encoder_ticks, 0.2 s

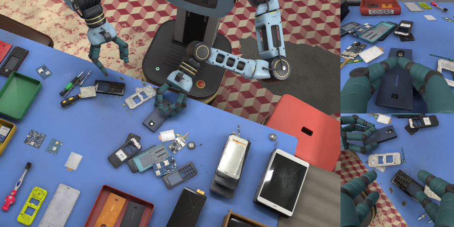R joints 72 36 -33 101 80 -102 91, 527 -132 892, 35 46 -82, 79 -61 -1, 60, tips 19 -38 131, 19 38 131, -19 38 131, -19 -37 131. L joints 55 36 -58 122 -164 77 -30, 569 64 790, 88 -20 -44, -20 -98 5, 0, tips 19 6 130, 19 -7 130, -19 -34 131, -19 32 131. Torso joints 418. Camera 1030 204 1867, -38 -10 -92, -36 93 5
2862,2455,1672,3195,2953,890,3080,60,19,-38,131,19,38,131,-19,38,131,-19,-37,131,2676,2457,1384,3440,179,2921,1712,0,19,6,130,19,-7,130,-19,-34,131,-19,32,131,418

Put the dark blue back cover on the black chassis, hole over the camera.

2861,2455,1672,3195,2953,890,3080,60,19,-38,131,19,38,131,-19,38,131,-19,-38,131,2716,2466,1337,3437,179,2924,1720,0,19,5,129,19,-3,129,-19,-28,131,-19,26,131,419
